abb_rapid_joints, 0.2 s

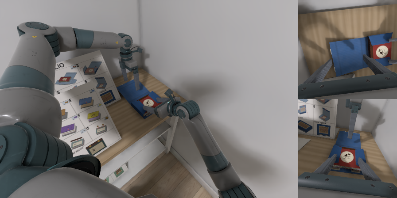R joints 35 -5 -52 98 36 -65 -8, 548 293 40, 26 79 -55, 95 -32 0, 89. L joints 101 60 -116 84 -77 74 1, 613 487 58, -3 -9 -100, -32 -94 10, 127. Torso joints 680. Base. Head 32 46. Camera 120 44 587, 59 37 -72, 53 -85 0
T_ROB_R: MoveAbsJ [34.7,-4.9,-52.2,97.6,35.8,-64.6,-7.8], vmax, fine, tool0;
T_ROB_R: g_MoveTo 88.8;
T_ROB_L: MoveAbsJ [100.9,60.3,-116.4,83.9,-76.9,73.7,1.0], vmax, fine, tool0;
T_ROB_L: g_MoveTo 127.1;
Set_torso [680.3];
Set_base [0.0,0.0,0.0];
Set_head [32.2,45.7];

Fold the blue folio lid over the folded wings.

T_ROB_R: MoveAbsJ [34.8,-5.1,-52.9,96.3,35.4,-65.6,-7.7], vmax, fine, tool0;
T_ROB_R: g_MoveTo 89.0;
T_ROB_L: MoveAbsJ [98.5,59.6,-117.4,82.1,-76.4,70.7,-0.6], vmax, fine, tool0;
T_ROB_L: g_MoveTo 127.9;
Set_torso [678.7];
